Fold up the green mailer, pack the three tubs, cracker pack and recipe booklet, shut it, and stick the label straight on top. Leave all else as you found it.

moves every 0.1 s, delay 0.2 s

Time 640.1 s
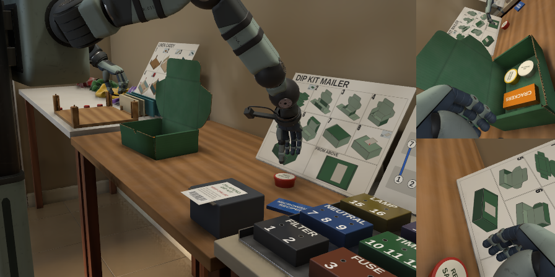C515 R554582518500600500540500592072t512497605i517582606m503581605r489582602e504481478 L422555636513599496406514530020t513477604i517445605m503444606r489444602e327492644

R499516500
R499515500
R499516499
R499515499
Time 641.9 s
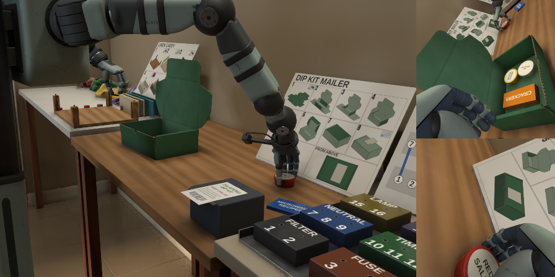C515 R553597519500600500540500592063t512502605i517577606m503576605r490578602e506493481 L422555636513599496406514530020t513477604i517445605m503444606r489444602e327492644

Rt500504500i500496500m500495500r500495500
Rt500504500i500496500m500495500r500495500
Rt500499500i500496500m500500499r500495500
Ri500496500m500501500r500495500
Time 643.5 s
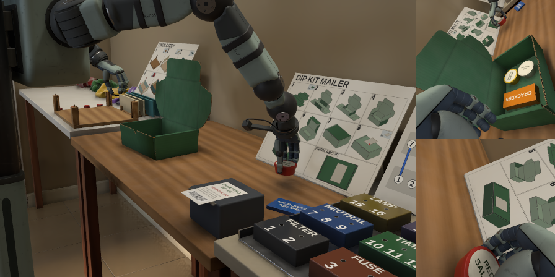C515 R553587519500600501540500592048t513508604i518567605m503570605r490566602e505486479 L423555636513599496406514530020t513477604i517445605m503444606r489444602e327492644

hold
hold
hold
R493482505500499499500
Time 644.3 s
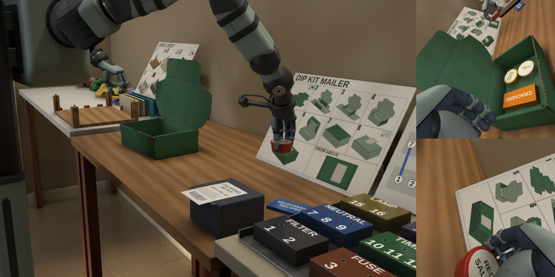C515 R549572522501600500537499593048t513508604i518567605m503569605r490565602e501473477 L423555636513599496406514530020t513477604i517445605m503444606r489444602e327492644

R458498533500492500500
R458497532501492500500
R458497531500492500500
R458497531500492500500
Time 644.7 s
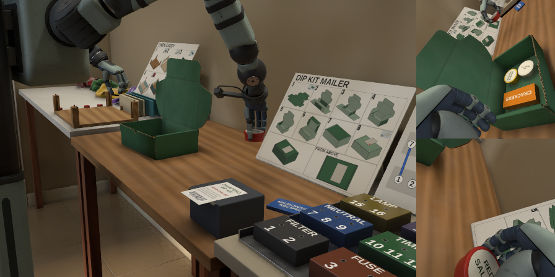C515 R532570536500600500526500596048t513507604i518567605m503569605r490565602e499466481 L423555636513599496406514530020t513477604i517445605m503444606r489444602e327492644

R457497532500491501500
R458497532500492501500
R459497532500492500500
R459497533501492500500
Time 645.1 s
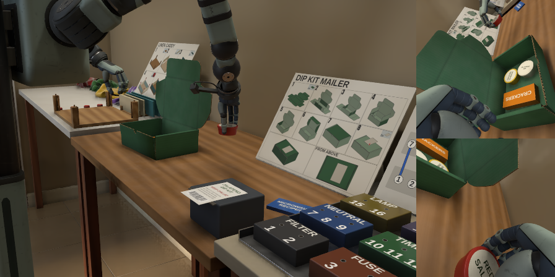C515 R514569549500600500514500599048t513507604i518567605m503569605r490565602e499462489 L422555636513599496406514530020t513477604i517445605m503444606r489444602e327492644

R459498534501491500500
R462499537501488500500
R465501539500485500500
R469503542500481500500
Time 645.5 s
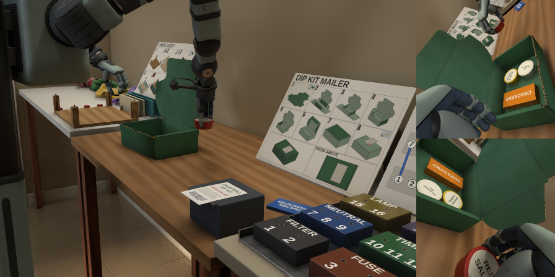C515 R497568564500600500502500600048t513507604i518567605m503569605r490565602e499460502 L422555636513599496406514530020t513477604i517445605m503444606r489444602e327492644

R472504544500478500500
R474505544500477500500
R475505545501477500500
R475505544501478500500
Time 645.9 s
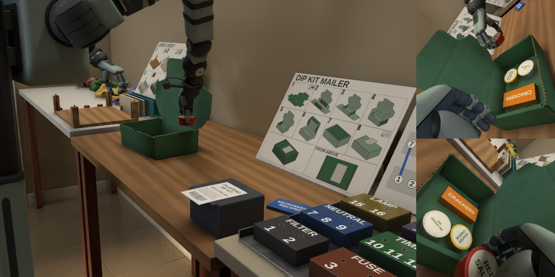C515 R485570583500600500473501596048t513507604i518567605m503569605r489565602e496462520 L422555637513599496406514530020t513477604i517445605m503444606r489444602e327492644

R477504541501479500500e489519534
R485502526500486500500
R495500508
hold
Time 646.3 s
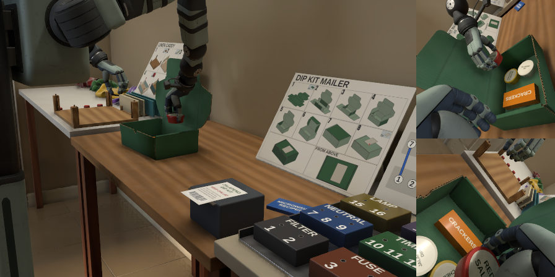C515 R475573601500600500444500583048t513507604i518567605m503569605r489565602e492468537 L422555637513599496406514530020t513477604i517445605m503444606r489444602e327492644

Rt499527496i498485498r501495499
hold
hold
R500514500
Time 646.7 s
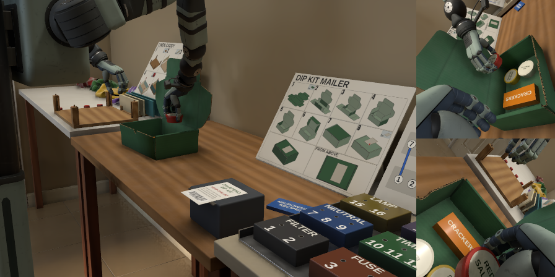C515 R475573602500600500443500582048t512507604i518567605m503569605r490565602e491469539 L422555636513599496406514530020t513477604i517445605m503444606r489444602e327492644

R500528499
R501533498
R501530498
R500524498
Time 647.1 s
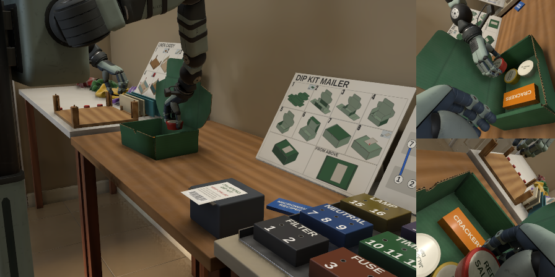C515 R475580602500600500443500582048t512507604i517566605m503569605r490565602e491474541 L422555637513599496406514530020t513477604i517445605m503444606r489444602e327492644

R499516499
R499507499
R499502498
hold
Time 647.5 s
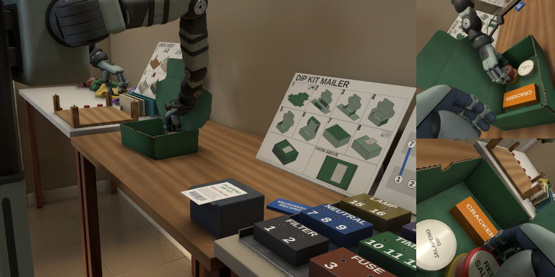C515 R475590602500600500443500582048t512507604i517566605m503569605r490565602e492483543 L422555637513599496406514530020t513477604i517445605m503444606r489444602e327492644

Rt502527495i499486497
hold
hold
R500499499t500514499i500493499m500496499r501498500
Rt499500500i500499500m500499500r500501500
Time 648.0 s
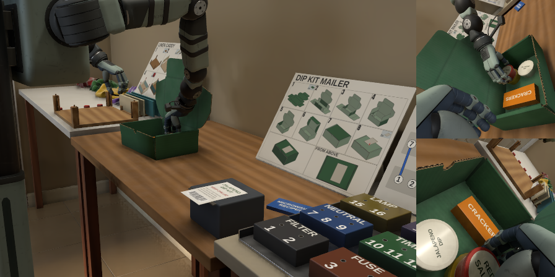C515 R475590602500600500443500582048t512507604i517567605m503569605r490565602e492484543 L422555637513599496406514530020t513477604i517445605m503444606r489444602e327492644

Rt499499500i500500501m500501500
Ri500501500r500501500
Rt499500500m500501500r500501500
Ri500501500m500501500r500502500
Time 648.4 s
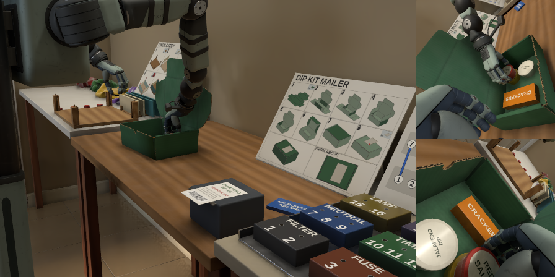C515 R475590602500600500443500582052t512505604i518568605m503570605r490566602e492484543 L422555637513599496406514530020t513477604i517445605m503444606r489444602e327492644

Rt500496500i499505500m500505500r500506500
Rt500492500i500512500m500508500r500512500
Rt501492500m500509500r500512500
Rt501496500
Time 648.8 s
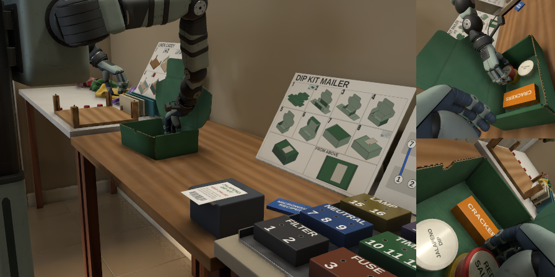C515 R475590602500600500443500582055t512504604i517570606m503572605r490569602e492484543 L422555637513599496406514530020t513477604i517445605m503444606r489444602e327492644

Rt501500500r500504500
hold
hold
hold
hold
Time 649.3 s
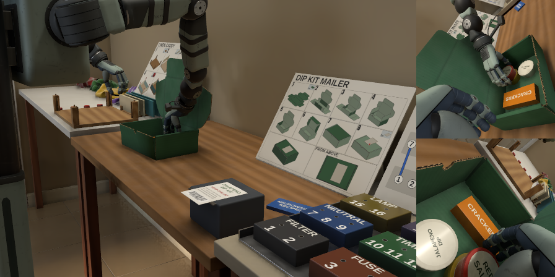C515 R475590602500600500443500582071t513498604i518581605m503581605r490581602e492484543 L422555637513599496406514530020t513477604i517445605m503444606r489444602e327492644

hold
R500477499
R501456497
R507453487500503500500
R514463474500507500500
R522478463500511500500e512478463
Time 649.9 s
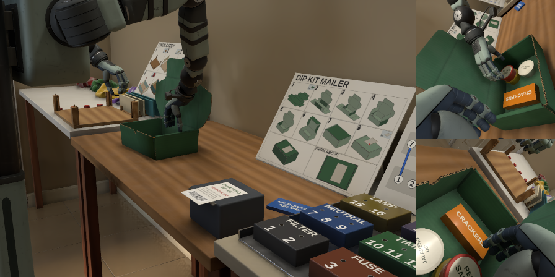C515 R476578601500600500443500582071t513498604i518581605m503581605r490581602e492476541 L422555637513599496406514530020t513477604i517445605m503444606r489444602e327492644

R527491456500513500500e515487460
R529497454500513500500
R529497454500513500500
R529497453500514500500
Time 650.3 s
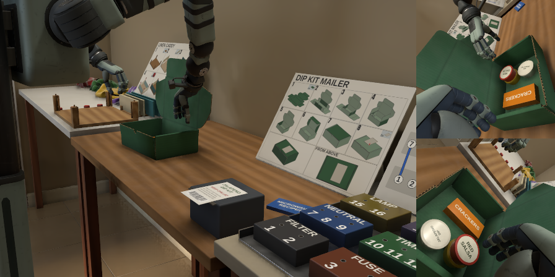C515 R485571585500600500458500591071t513498604i518581605m503581605r490581602e496465526 L422555636513599496406514530020t513477604i517445605m503444606r489444602e327492644

R528497452500514500500
R528497452500514500500
R529497453500513500500
R529498454500513500500
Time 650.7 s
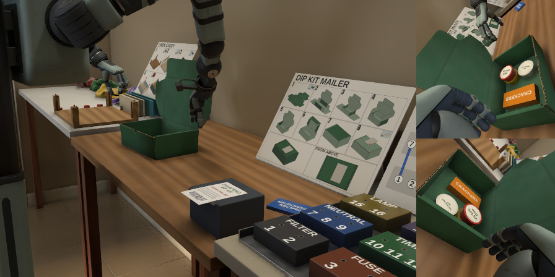C515 R497569566500600500477500597071t513498604i518581605m503581605r490581602e499462509 L422555637513599496406514530020t513477604i517445605m503444606r489444602e327492644

R528498454500513500500
R529498453499514500500
R528499453499514500500
R528500454500514500500
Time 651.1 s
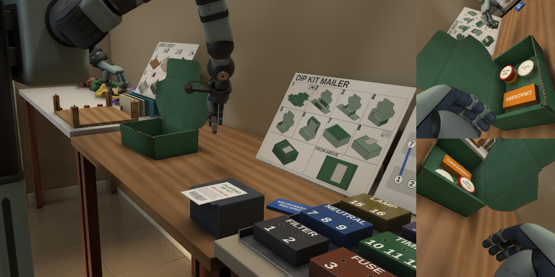C515 R509568547500600501497499600071t513498604i518581605m503581605r490581602e499460491 L422555636513599496406514530020t513477604i517445605m503444606r489444602e327492644

R528500454500513500500
R529501453500513500500
R528502453500514500500e492506473
R528502453500514500500e492507475
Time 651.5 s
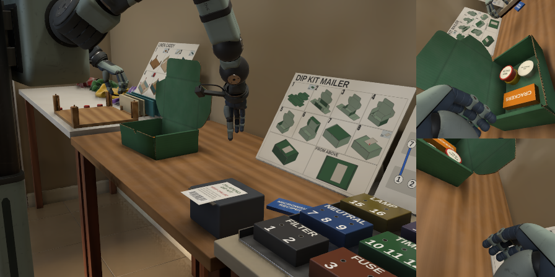C515 R521568527500600500516500599071t513498604i518581605m503581605r490581602e495461477 L422555636513599496406514530020t513477604i517445605m503444606r489444602e327492644

R528502454499514500500e493508478
R528502454499514500500e495508482
R528502454500514500500
R528502455500513499500
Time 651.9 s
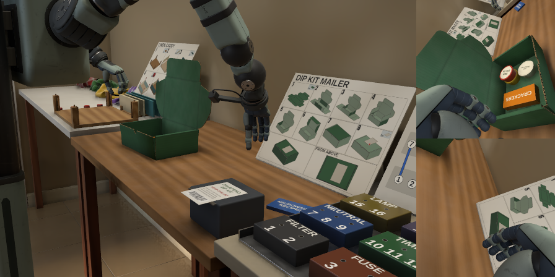C515 R533570508500600500537500593071t513498604i518581605m503581605r490581602e492464466 L422555636513599496406514530020t513477604i517445605m503444606r489444602e327492644

R527503454500513499500
R527504455500514500500
R526508457500514500500
R519523468500510500500
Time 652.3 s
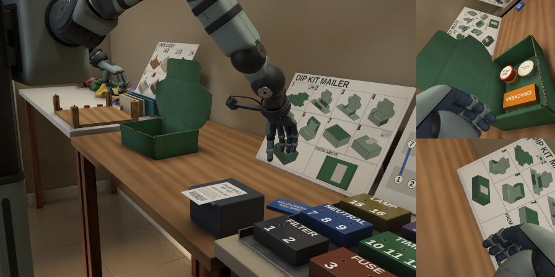C515 R545571488500600500554500584071t513498604i518581605m503581605r490581602e490468459 L423555636513599496406514530020t513477604i517445605m503444606r489444602e327492644

R510535483500505500500
R504527492
R501509497
hold
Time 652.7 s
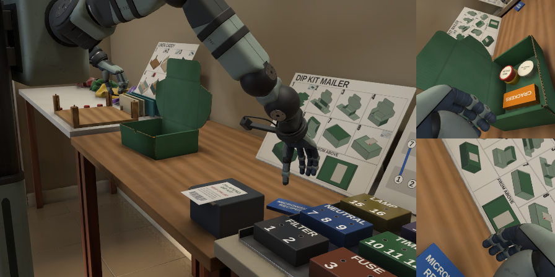C515 R552582477499600501564500577071t513498604i518581605m503581605r490581602e491480455 L423555636513599496406514530020t513477604i517445605m503444606r489444602e327492644

hold
hold
hold
hold
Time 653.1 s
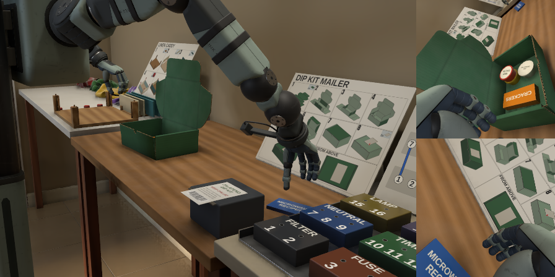C515 R553582476500600500564500577071t513498604i518581605m503581605r490581602e492483454 L422555636513599496406514530020t513477604i517445605m503444606r489444602e327492644

R499499501
hold
hold
hold
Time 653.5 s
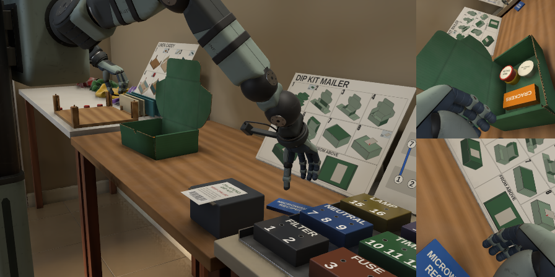C515 R553583477500600500564500577071t513498604i518581605m503581605r490581602e492483454 L423555636513599496406514530020t513477604i517445605m503444606r489444602e327492644

R494509500t500497500i500503500m500503500r500503500e498507496
R491519500500499500500e498515494
R492522500
R496518500500499499500
R498517500
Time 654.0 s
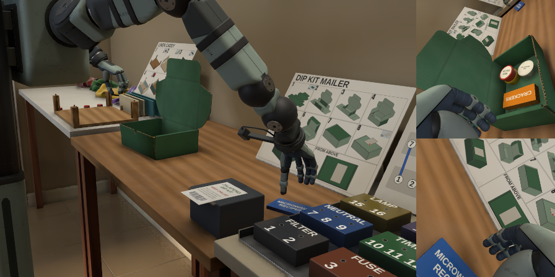C515 R551587477500600500563500577075t513495604i518583605m503583605r489583602e491486453 L423555636513599496406514530020t513477604i517445605m503444606r489444602e327492644

R499516500
R499516499
R499514500500500500500
R498509500
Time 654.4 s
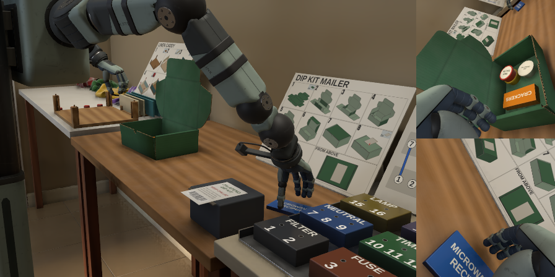C515 R550594477500600500563500578077t513495604i518584605m503584605r489584602e492493452 L423555636513599496406514530020t513477604i517445605m503444606r489444602e327492644

hold
hold
hold
Rt500502500i500498500m501498500r500499500
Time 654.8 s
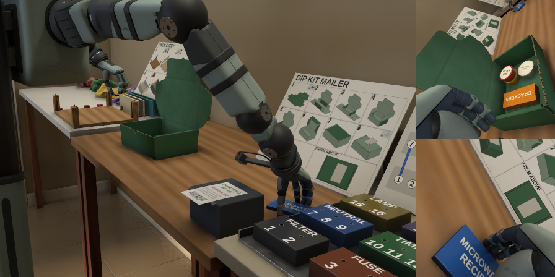C515 R550598477500600500563499578077t513495604i518584605m503583605r489584602e492496453 L422555636513599496406514530020t513477604i517445605m503444606r489444602e327492644

Rt500506500i500495500m501495500r500495500
hold
Rt500505500i500496500m500494500r500495500
Rt500506500i500496500m500494500r500495500
R499500499t500507500i500495500r500495500
Rm500494500r500495500
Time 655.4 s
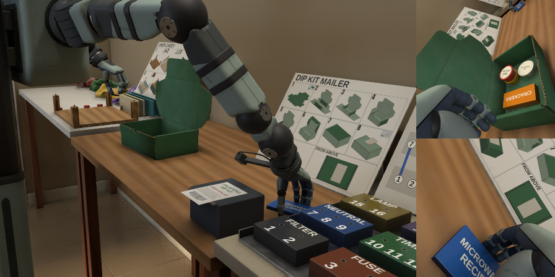C515 R550598477500600500563499578067t513499604i518578605m503579605r490578602e492496453 L422555636513599496406514530020t513477604i517445605m503444606r489444602e327492644

Rt500507500i500495500m500495500r500495500
Rt500507501i500495500m500495501r500495500
Ri500495500m500495501r500495500
Rt500501500i500495500m500495500r500500499
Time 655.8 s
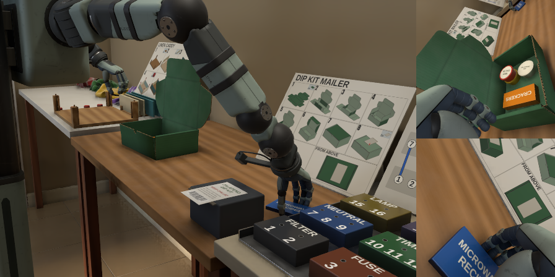C515 R550598477500600500563500578057t513503604i517573605m503573605r490573602e493496453 L422555636513599496406514530020t513477604i517445605m503444606r489444602e327492644

Ri500501500m500495500r500501500
Rt499500500m500498500
Rt500512500i500494500m500498500r500498500
Rt501524498i500487499m500495499
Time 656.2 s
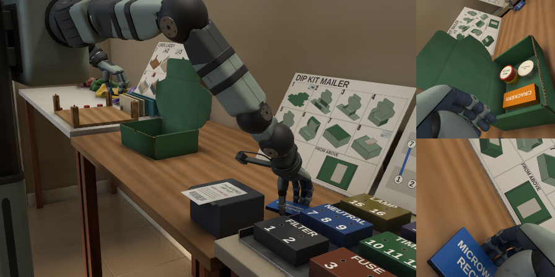C515 R550598477500600500563499578056t513503604i517572605m504571605r489572602e493496453 L423555636513599496406514530020t513477604i517445605m503444606r489444602e327492644

Rt502532496i500483498m500492499r500496500
Rm500491499r500496500
R499497500t502531495i499482498m500490499r500495500
R499490500m500490498
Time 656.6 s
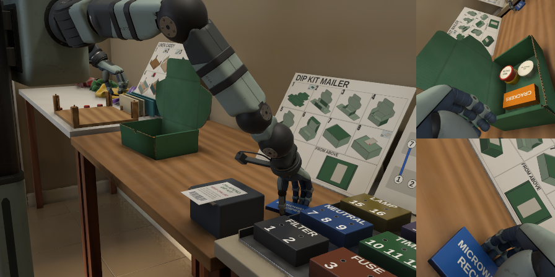C515 R550598477500600500563500578053t513505605i518570605m503571605r489571602e493496453 L422555636513599496406514530020t513477604i517445605m503444606r489444602e327492644

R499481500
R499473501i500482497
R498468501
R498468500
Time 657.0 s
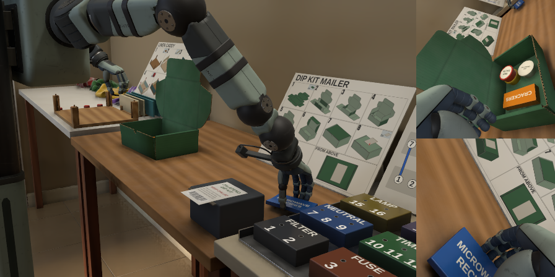C515 R550593477500600500563500578052t513506605i517570606m503570605r489569602e491493452 L423555636513599496406514530020t513477604i517445605m503444606r489444602e327492644

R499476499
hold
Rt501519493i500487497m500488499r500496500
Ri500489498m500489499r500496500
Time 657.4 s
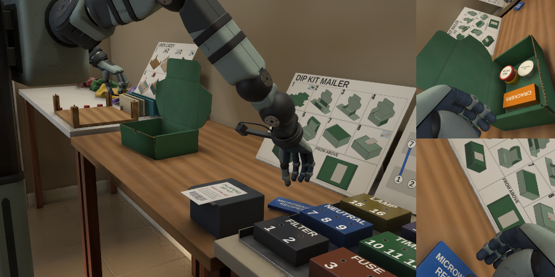C515 R550582477500600500563500578016t514530602i517555603m503562603r489567602e490482452 L422555636513599496406514530020t513477604i517445605m503444606r489444602e327492644

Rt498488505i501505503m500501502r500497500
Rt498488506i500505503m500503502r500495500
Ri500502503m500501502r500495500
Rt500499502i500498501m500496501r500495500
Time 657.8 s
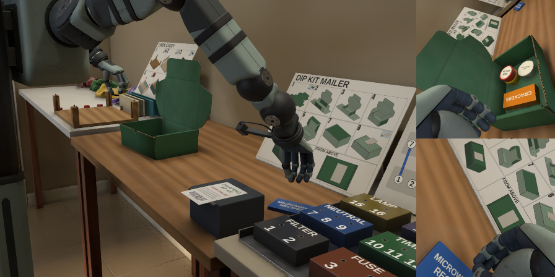C515 R550583477500600500563500578006t514535601i518550604m503555604r489563602e490482453 L423555636513599496406514530020t513477604i517445605m503444606r489444602e327492644

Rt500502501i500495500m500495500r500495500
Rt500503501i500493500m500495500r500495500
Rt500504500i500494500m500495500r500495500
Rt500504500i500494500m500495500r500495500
